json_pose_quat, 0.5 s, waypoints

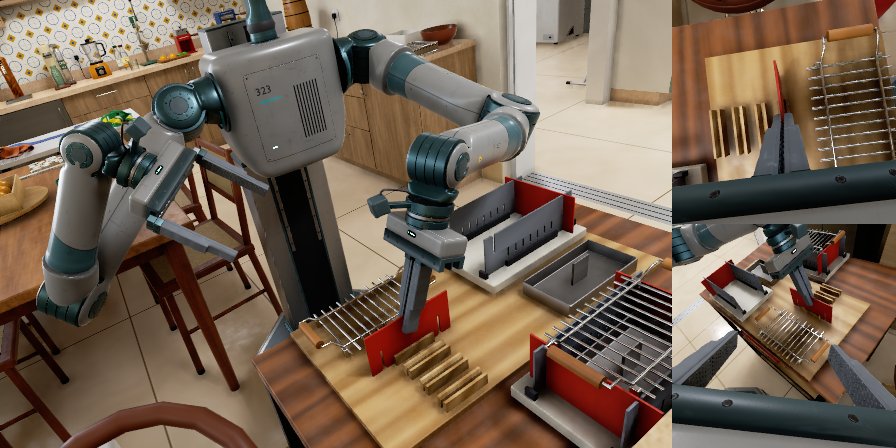R 451 -237 1010, 40 66 -63, 62 -70 -34, 128. L 652 -79 834, 2 -35 -94, -100 -7 0, 3. Camera 1137 -343 1332, -82 31 -48, 45 87 -20
{"right": {"position": [0.451, -0.237, 1.010], "rotation": [0.290, -0.866, -0.254, -0.318], "gripper": 0.128}, "left": {"position": [0.652, -0.079, 0.834], "rotation": [0.123, 0.719, -0.671, 0.131], "gripper": 0.003}}

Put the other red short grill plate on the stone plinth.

{"right": {"position": [0.451, -0.237, 1.011]}, "left": {"position": [0.652, -0.080, 0.886], "rotation": [0.121, 0.721, -0.669, 0.133], "gripper": 0.000}}
